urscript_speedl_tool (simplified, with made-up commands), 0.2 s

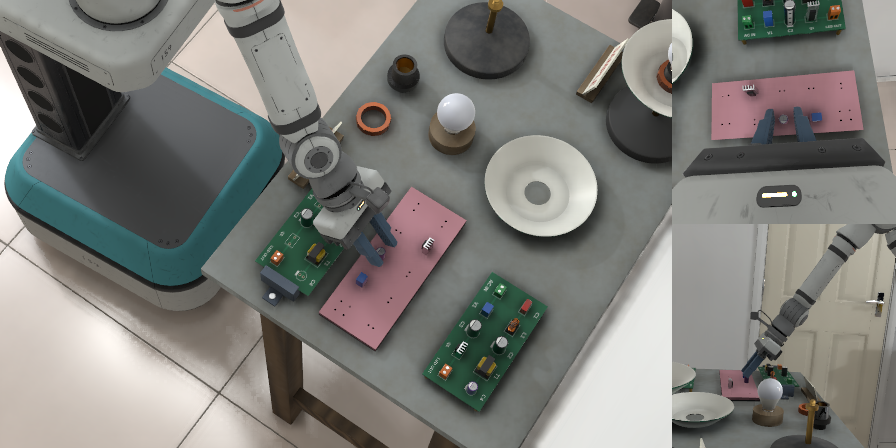R 94 1512 646, 47 83 -32, -56 0 -83, 27. Camera 2357, 2 91 41, 100 -2 0

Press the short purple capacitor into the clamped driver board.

speedl(in_tool([-0.028, -0.001, 0.042, 0.00, 0.00, 0.00]), a=5)
rq_move(192)
